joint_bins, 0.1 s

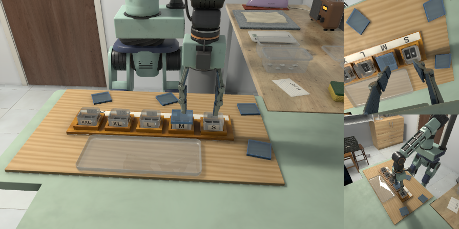R joints -47 53 -43 86 40 58 0, 558 192 102, -1 0 -100, 11 99 0, 70. Torso joints 394. Base. Camera 1174 122 492, -83 0 -56, 0 100 0

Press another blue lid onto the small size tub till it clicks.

127 135 128 112 130 135 141 129 127 128 128 128
